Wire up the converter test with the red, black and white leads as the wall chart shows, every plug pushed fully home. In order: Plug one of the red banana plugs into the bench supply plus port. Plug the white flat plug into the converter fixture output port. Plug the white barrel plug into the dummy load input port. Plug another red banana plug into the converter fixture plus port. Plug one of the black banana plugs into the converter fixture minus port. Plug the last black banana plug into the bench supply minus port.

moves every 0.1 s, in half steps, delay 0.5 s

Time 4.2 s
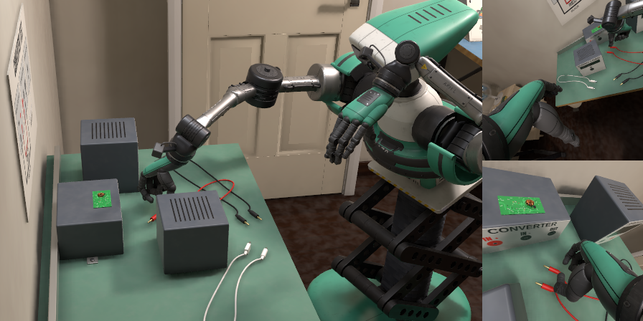C529 R461724589504597476418517555009t517529607i518565608m506543574r490540566l478539560e523674661 L566665561500600500584500554096t515512623i521394624m504394625r487393622l472396602e652655533

R500524500
R502518500
R502510500
hold
hold
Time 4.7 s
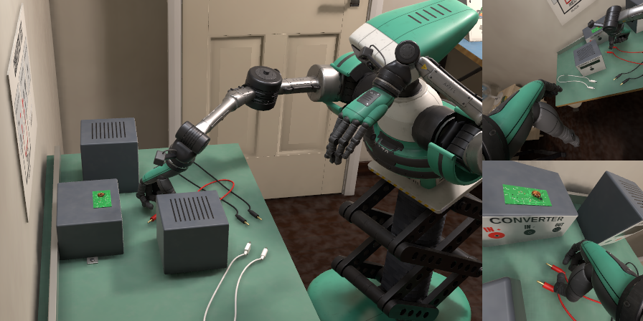C529 R460730588506597477415517550009t517529607i518565608m506543574r490540566l478539560e523676661 L566665561500600500584500554096t515512623i521394624m504394625r487393622l472396602e652655533

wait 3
R500496502
hold
hold
R500500500
hold
Rt500503500i500497500
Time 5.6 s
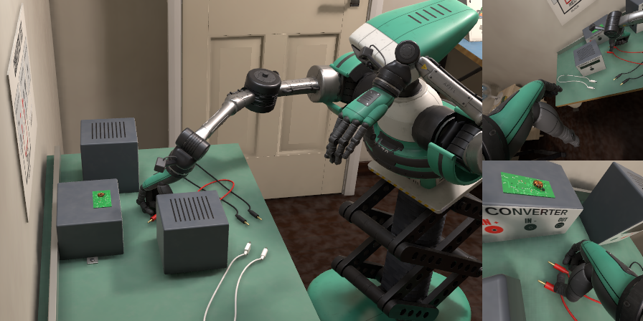C529 R461733588506597477415517550009t517529607i518565608m506543574r490540566l478539560e522678661 L566665561500600500584500554096t515512623i521394624m504394625r487393622l472396602e652655533

Rt500505500i501495500
hold
Ri501495500
Ri500495500
Rt500501500i500495500
Rt500502500i500495500
Rt500499500i500499500
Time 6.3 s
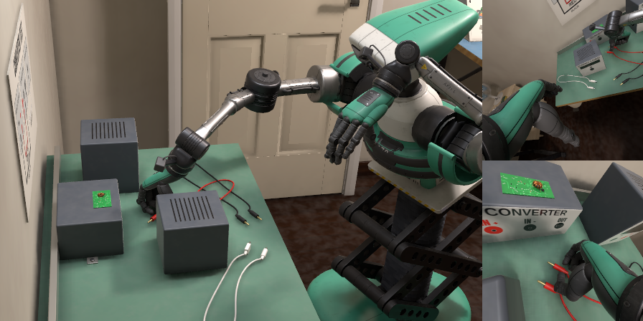C529 R460733588506597477415517550006t518532607i518562608m506543574r490540566l478539560e522678662 L566665561500600500584500554096t515512623i521394624m504394625r487393622l472396602e652655533

Rt501507495i502493495m500500498r500500498l501500499
Rt502515490i503486490m500500497r500500497l501500497
R500498500t503521486i504481486m500500497
R500492500m500500497r500500497l501500497
R500484500t503523485i504480486m500500497r500500497l501500497
